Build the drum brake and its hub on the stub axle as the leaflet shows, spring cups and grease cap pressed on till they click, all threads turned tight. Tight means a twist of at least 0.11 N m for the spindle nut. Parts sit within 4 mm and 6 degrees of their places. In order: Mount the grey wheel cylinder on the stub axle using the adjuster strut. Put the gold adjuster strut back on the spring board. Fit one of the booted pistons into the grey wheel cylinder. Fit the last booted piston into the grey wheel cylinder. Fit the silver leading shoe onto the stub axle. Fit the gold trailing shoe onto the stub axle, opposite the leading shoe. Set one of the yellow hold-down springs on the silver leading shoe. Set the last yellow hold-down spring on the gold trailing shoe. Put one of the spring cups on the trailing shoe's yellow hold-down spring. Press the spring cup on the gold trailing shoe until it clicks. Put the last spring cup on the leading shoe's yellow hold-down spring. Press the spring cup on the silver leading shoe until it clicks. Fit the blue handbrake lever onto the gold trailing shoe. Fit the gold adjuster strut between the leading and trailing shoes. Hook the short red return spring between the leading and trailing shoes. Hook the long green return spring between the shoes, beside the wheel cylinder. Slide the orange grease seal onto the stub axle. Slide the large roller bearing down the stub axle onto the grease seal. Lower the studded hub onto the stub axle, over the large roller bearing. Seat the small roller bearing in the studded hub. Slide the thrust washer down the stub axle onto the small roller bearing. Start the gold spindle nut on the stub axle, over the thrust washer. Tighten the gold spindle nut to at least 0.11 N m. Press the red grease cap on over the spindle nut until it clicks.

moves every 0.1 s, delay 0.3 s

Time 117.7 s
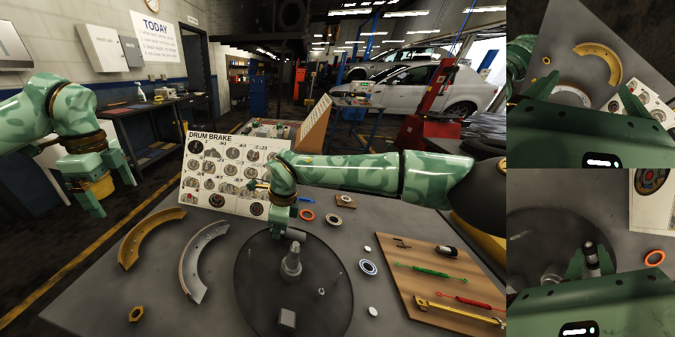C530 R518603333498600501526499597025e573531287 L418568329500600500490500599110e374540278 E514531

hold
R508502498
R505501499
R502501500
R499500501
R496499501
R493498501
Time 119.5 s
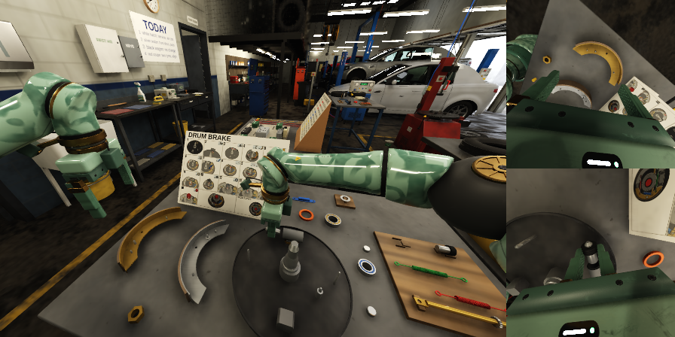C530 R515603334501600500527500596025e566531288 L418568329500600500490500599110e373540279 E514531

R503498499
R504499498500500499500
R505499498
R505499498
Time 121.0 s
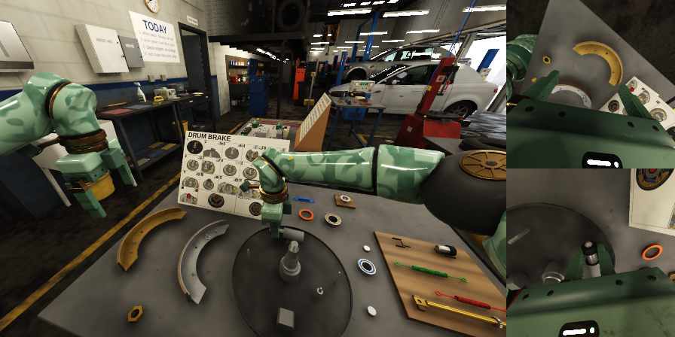C530 R518602333510599497527500596025e563529288 L418568329500600500490500599110e373540279 E514531

R503499498
hold
hold
hold
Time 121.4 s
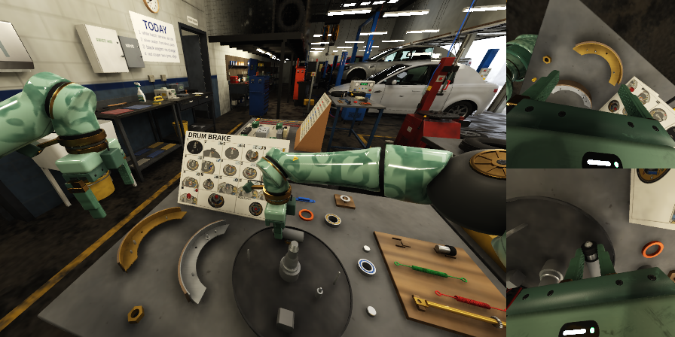C530 R520603333510599497527500596025e565529287 L418568329500600500490500599110e373540279 E514531

hold
hold
R501499499
R502499499500500500510
R502499499500500500507
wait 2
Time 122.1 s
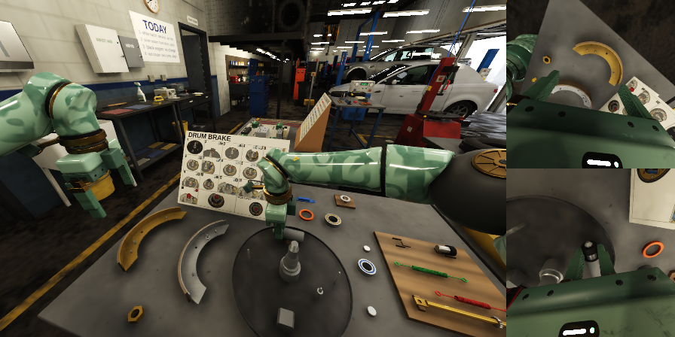C530 R520602332510599497527500596026e565529287 L418568329500600500490500599110e373540279 E514531

hold
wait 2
R495500501501500504500
R491501502502500508500
R492501502502500508500
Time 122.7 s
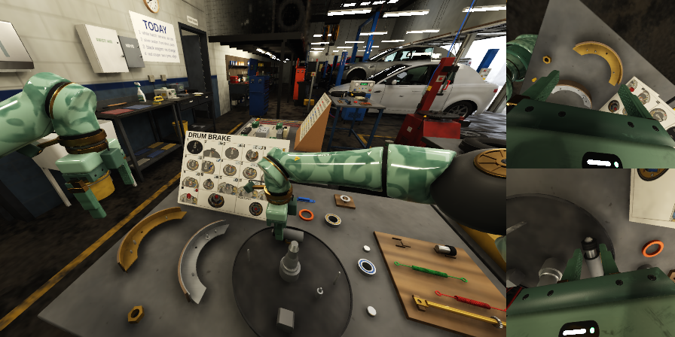C530 R520602332510599497527500596032e566529287 L418568329500600500490500599110e373540279 E514531

R495500501502500506500
hold
hold
R500499500
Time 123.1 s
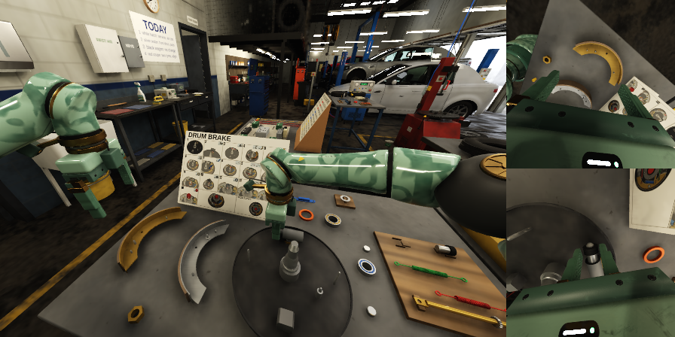C530 R518603333502600499527500596032e568530287 L418568329500600500490500599110e373540279 E514531

hold
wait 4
R499501500499500495500
R498502500497500491500
R497502500498500492500
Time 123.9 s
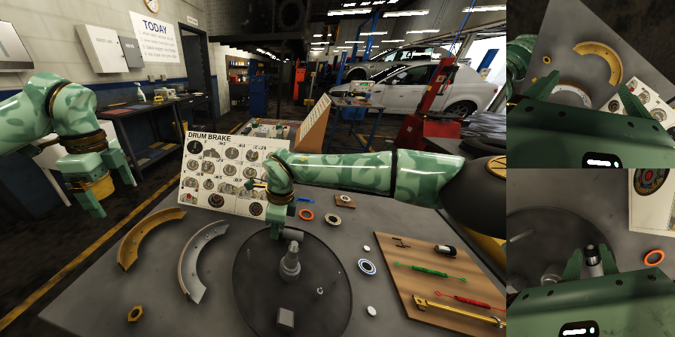C530 R517603334499600500527500596032e569531287 L418568329500600500490500599110e373540279 E514531

R498501500499500494500
hold
hold
R500499500
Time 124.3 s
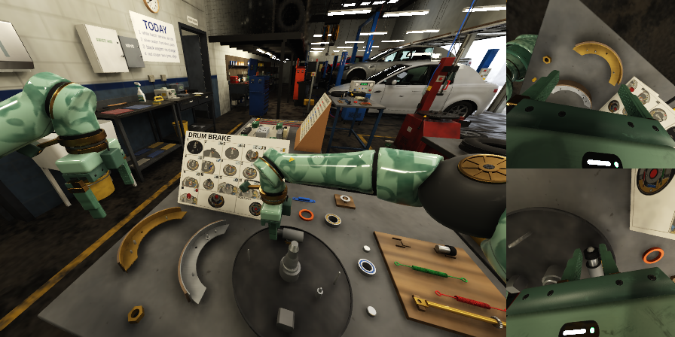C530 R516604334509600497527500596032e563531288 L418568329500600500490500599110e373540279 E514531

R500499500500500500485
hold
hold
hold
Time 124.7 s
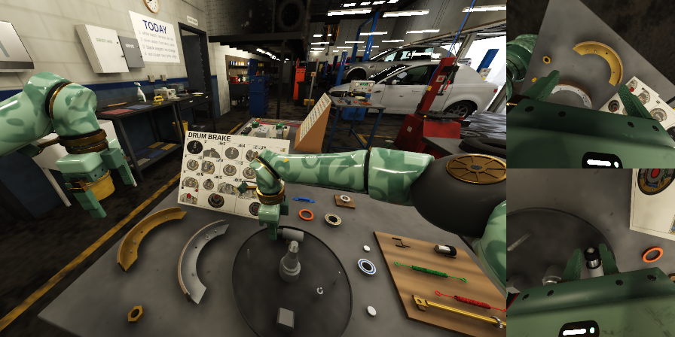C530 R516604334511599497527500596032e560531288 L418568329500600500490500599110e373540279 E514531

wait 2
R500499499501500503500
R500498499502500506500
R500497499502500508500
R501497499502500508500
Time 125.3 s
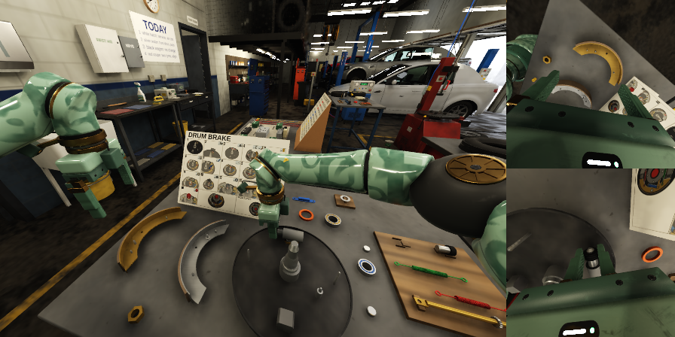C530 R516604334511599497527500596025e560531288 L418568329500600500490500599110e373540279 E514531

R504498498
R507499497
R508499497
R508499497
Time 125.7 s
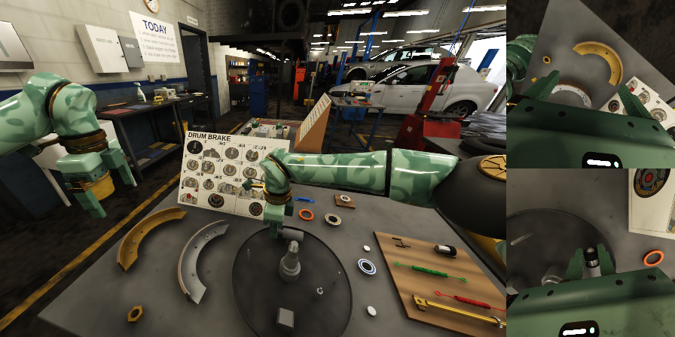C530 R516603334500600500527500596025e568531287 L418568329500600500490500599110e373540279 E514531

hold
hold
R501499499500500500500
hold
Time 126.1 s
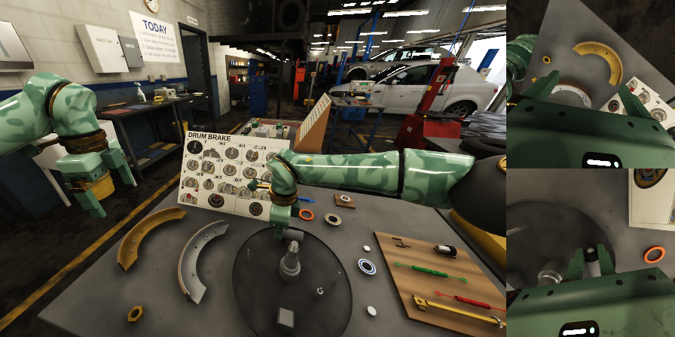C530 R519603333500600500526500596025e572530287 L418568329500600500490500599110e373540279 E514531

hold
hold
hold
hold
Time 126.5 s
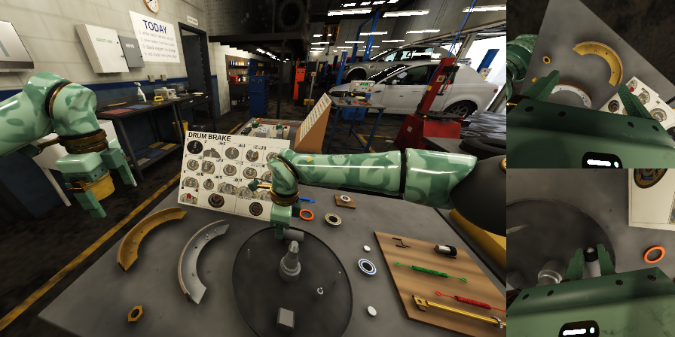C530 R520603333499600500526500596025e572530287 L418568329500600500490500599110e373540279 E514531

R501500499500500500510
R501500499500500500507
hold
hold
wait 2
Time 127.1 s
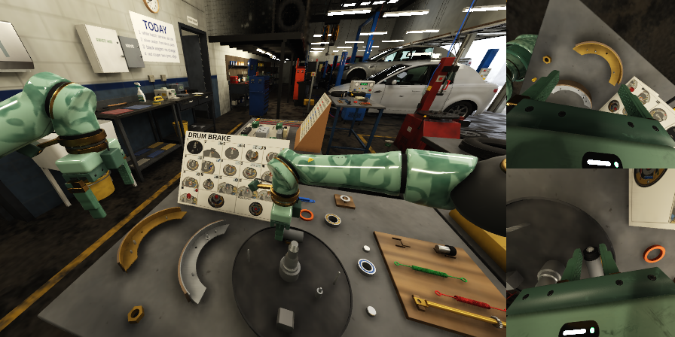C530 R520603333499600500526500596032e572530287 L418568329500600500490500599110e373540279 E514531

hold
R500493500
R500485500
R505477499
R512474499
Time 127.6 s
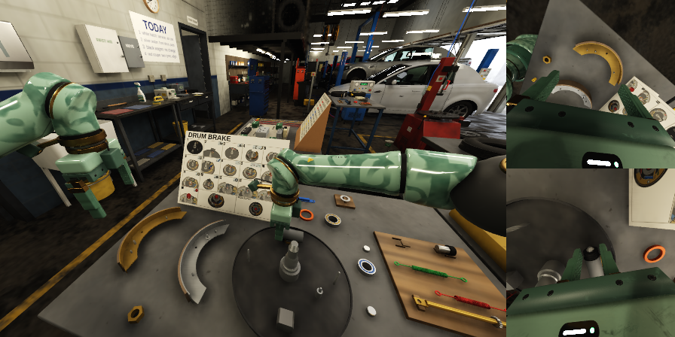C530 R520603333499600500526500596032e572530287 L418568329500600500490500599110e373540279 E514531

R527478500
R542488501
R553497501
R557503500
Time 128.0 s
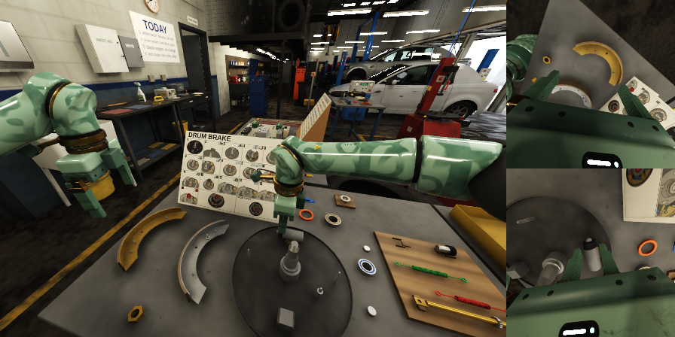C530 R522594333499600501526500597032e575525285 L418568329500600500490500599110e373540279 E514531

R558508500
R557512500499500499500
R557514500
R556515500
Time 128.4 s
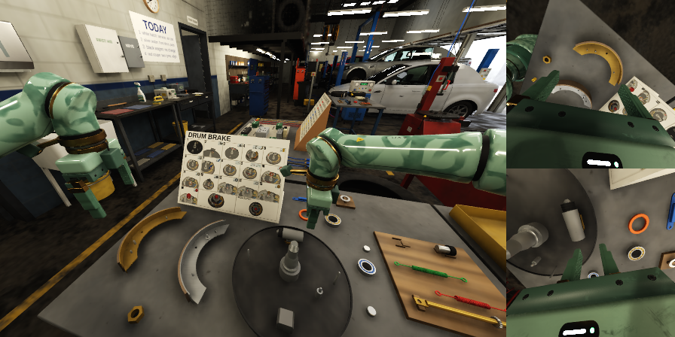C530 R543592333499600501526499597032e590523279 L418568329500600500490500599110e373540279 E514531

R554514500
R550513501
R538509500
R524505500
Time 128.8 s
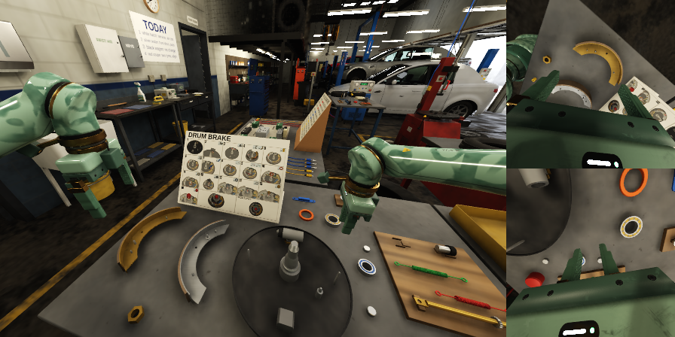C530 R569598333499600500526500597032e603526272 L418568329500600500490500599110e373540279 E514531

R511502500
hold
R500500499
hold
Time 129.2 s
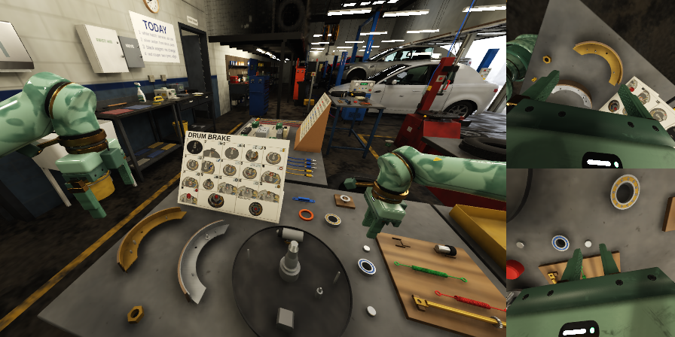C530 R585602334499600500526500597032e609529268 L418568329500600500490500599110e373540279 E514531

R500499500 L500499499
R500493500e499494499 L500493499e501495499
R499484499e498489497 L499485499e501489499
R499477498e498486496 L499478498501500500500e501483499
R500478498e498487496 L500478498e501482499
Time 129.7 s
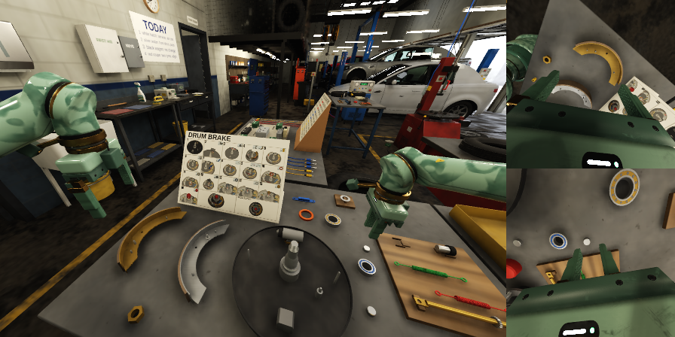C530 R586603334500600500526500597032e610530268 L418568329500600500490500599110e373540279 E514531

R500484500e497489497 L501483499e502483499
R500487501e496489499 L501486501e502483498
R500490501e496491499 L500490501499500500500e501484498
Le501492499
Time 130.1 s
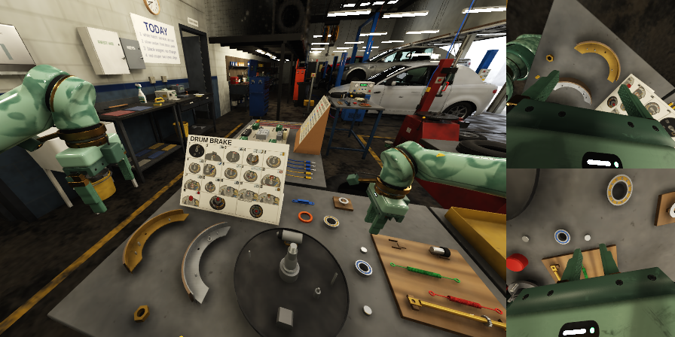C530 R587600336500600500526500597032e610530269 L419565331500600501490499599110e374539281 E514531

L500500500
hold
R500499500
hold
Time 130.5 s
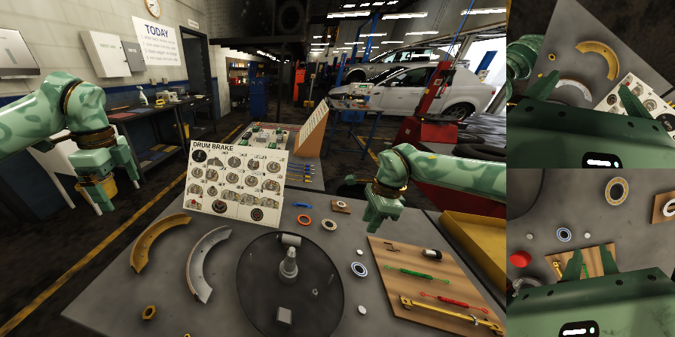C530 R588603339500600500526500596032e608533272 L419568334500600500490500599110e375540283 E514531

B500497500
B500489500
B500476500
B500464500
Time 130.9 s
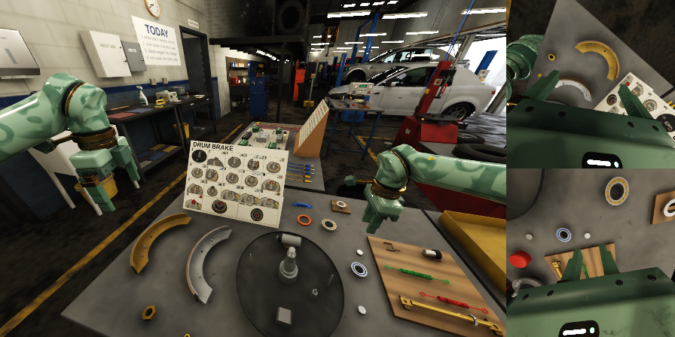C530 R588603338500600500526500597032e608533271 L419568334500600500490500599110e375540283 E514531

B499455499
B499452499
B500455500
L498500500 B500462500
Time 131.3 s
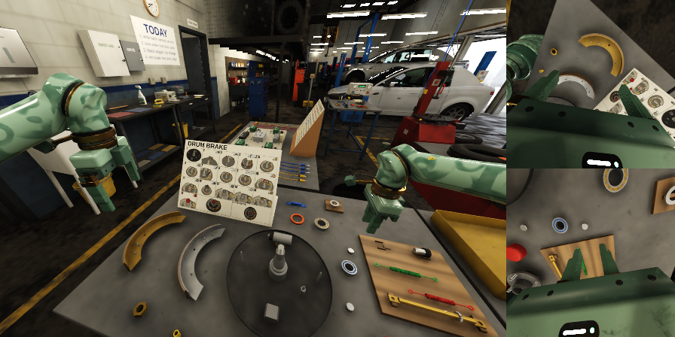C530 R588603338500600500526500597032e609533271 L419568334500600500490500599110e375540283 E514531

B500473500
B500486500
hold
hold
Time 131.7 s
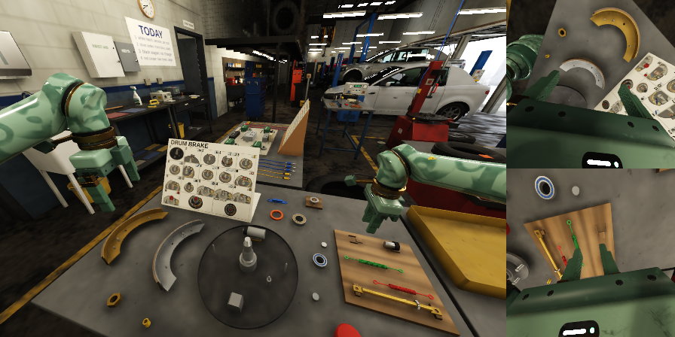C530 R587603339499600500526500597032e608533271 L419568334500600500490500599110e374540283 E514531

hold
hold
hold
hold
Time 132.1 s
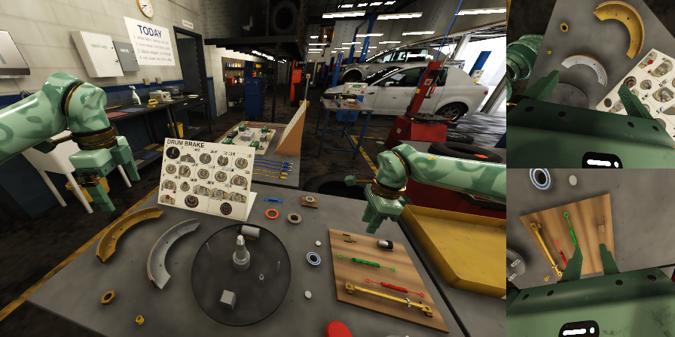C530 R588603338500600500526500597032e609533271 L419568334500600500490500599110e375540283 E514531

hold
hold
hold
R508502499
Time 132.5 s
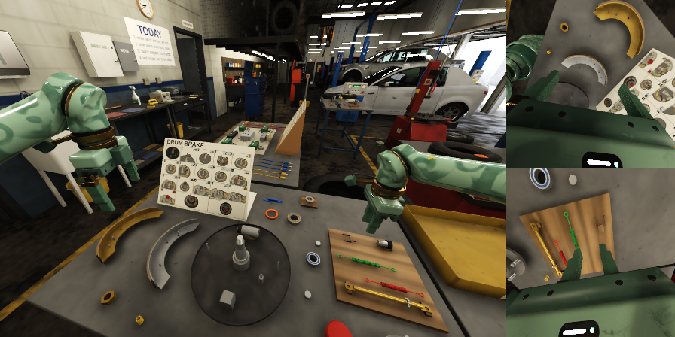C530 R588603338500600500526500597032e608533271 L419568334500600500490500599110e375540283 E514531

R517506500500500500510
R530511500
R542515500500499500500
R547517499
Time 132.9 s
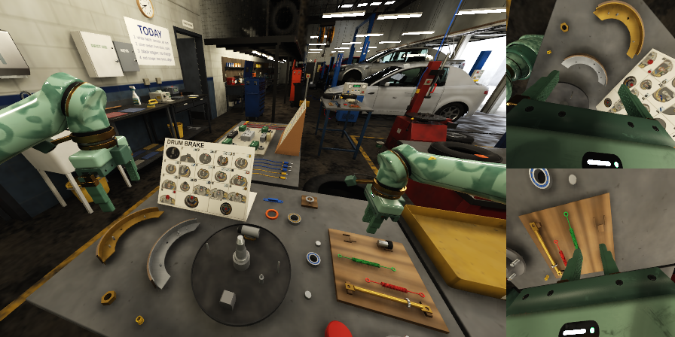C530 R589603338500600500526500597032e609533271 L419568334500600500490500599110e375540283 E514531

R544516499
R535512500
R522507500
R510503500
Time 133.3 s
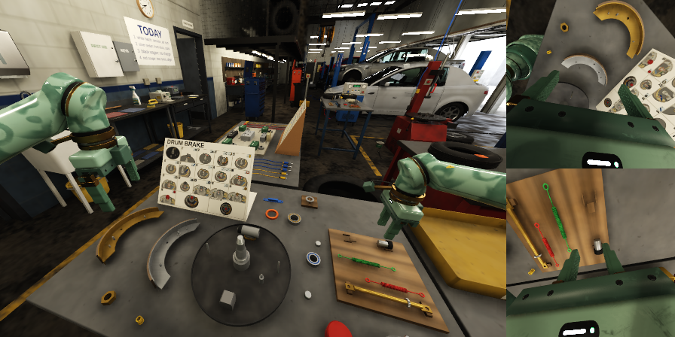C530 R605609339499600500525500597042e612538269 L419568334500600500490500599110e375540283 E514531

hold
hold
hold
hold
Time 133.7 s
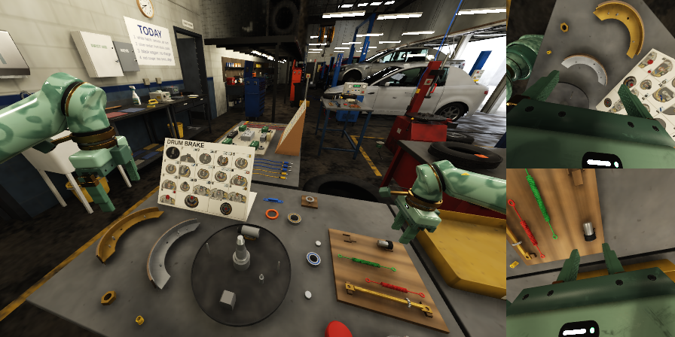C530 R616613339499600500525500597042e613542269 L419568334500600500490500599110e375540283 E514531

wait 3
R498512500
R496524501
R497525501499500499500
R499521500
R499517499
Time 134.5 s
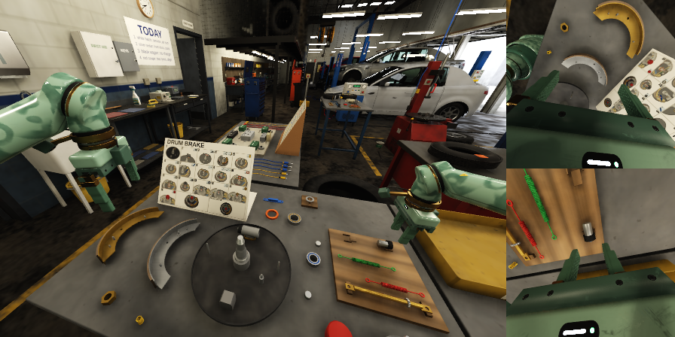C530 R616616339500600500525500597042e612543269 L419568334500600500490500599110e375540283 E514531

R500512499
R500506499
R500501500
hold
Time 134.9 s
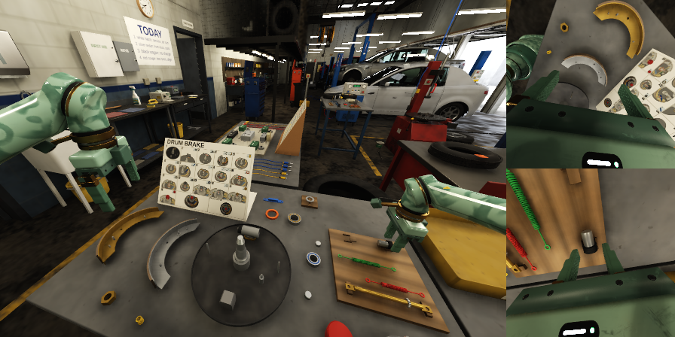C530 R615625339501600499525501597042e610549271 L419568334500600500490500599110e375540283 E514531

hold
R500500499501500500475
hold
hold
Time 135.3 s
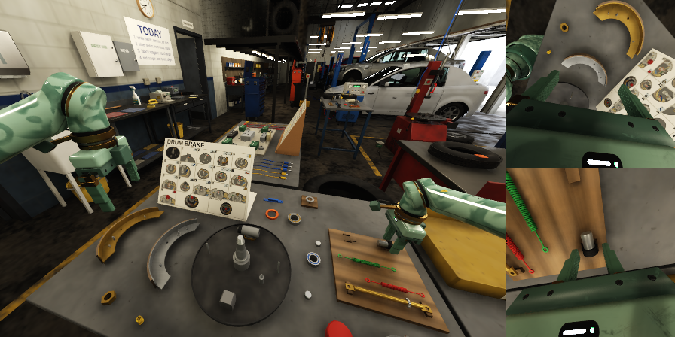C530 R615627339501600499525501597042e610550271 L419568334500600500490500599110e375540283 E514531

R500499500
hold
hold
R500499499500500500490
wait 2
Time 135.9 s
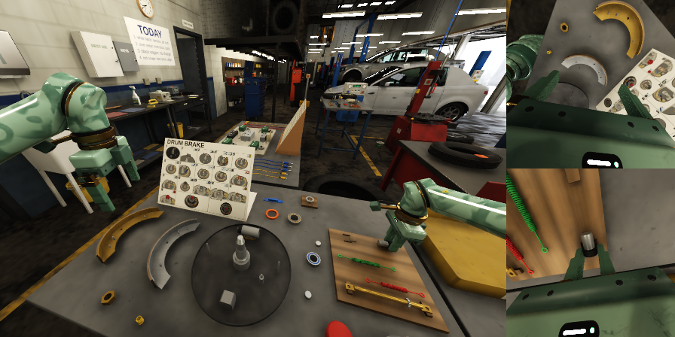C530 R615627339501600500525500597025e610549271 L419568334500600500490500599110e375540283 E514531

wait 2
R500493500
R499485500
R494477500
R487472499
R473475499
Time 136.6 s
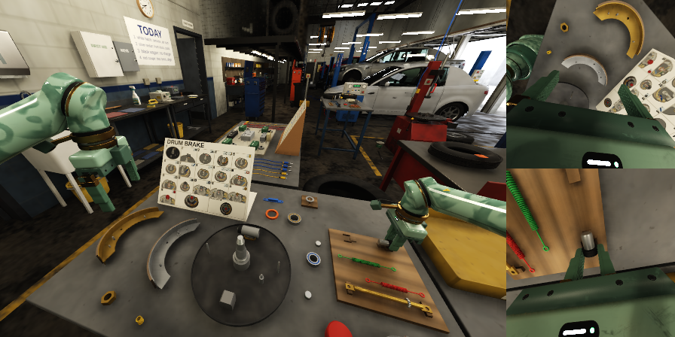C530 R615625339501600500525500597025e610549271 L419568334500600500490500599110e375540283 E514531

R459482499
R449487499
R444491499
R441492499
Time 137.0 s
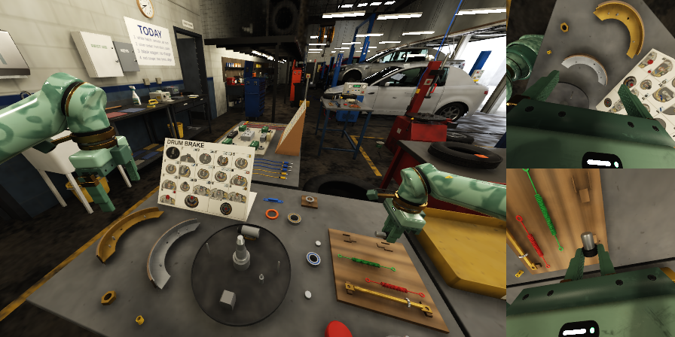C530 R606615339501600500525499597025e612542270 L419568334500600500490500599110e375540283 E514531

R442492499500501501500
R441491499
R442491499
R442491499
